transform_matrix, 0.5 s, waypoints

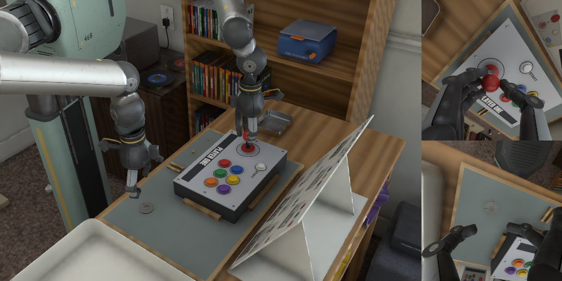R 410 -273 100, 0 3 -100, -24 97 3, 48, tips 0 -34 129, 23 102 129, 0 32 131, -23 98 133. L 599 7 126, 0 0 -100, 54 -84 1, 30, tips 0 22 145, 23 -16 145, 0 -25 147, -23 -17 145. Base. Camera 911 -903 819, -35 72 -60, 91 42 -2
right matrix: -0.970 -0.242 0.002 0.410 -0.241 0.970 0.029 -0.273 -0.009 0.028 -1.000 0.100; gripper: 0.048; thumb: 0.000 -0.034 0.129; index: 0.023 0.102 0.129; middle: 0.000 0.032 0.131; ring: -0.023 0.098 0.133
left matrix: 0.839 0.544 0.005 0.599 0.544 -0.839 -0.003 0.007 0.002 0.005 -1.000 0.126; gripper: 0.030; thumb: 0.000 0.022 0.145; index: 0.023 -0.016 0.145; middle: 0.000 -0.025 0.147; ring: -0.023 -0.017 0.145
base: 0.000 0.000 0.000

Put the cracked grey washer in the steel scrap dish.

right matrix: -0.973 -0.230 -0.002 0.410 -0.230 0.973 0.032 -0.273 -0.005 0.032 -0.999 0.100; ring: -0.023 0.102 0.129
left matrix: 0.863 -0.505 0.010 0.597 -0.505 -0.863 -0.003 0.009 0.010 -0.002 -1.000 0.126; gripper: 0.015; thumb: 0.000 0.017 0.143; index: 0.023 -0.017 0.145; middle: 0.000 -0.018 0.145; ring: -0.023 -0.018 0.145
base: 0.000 0.000 0.001
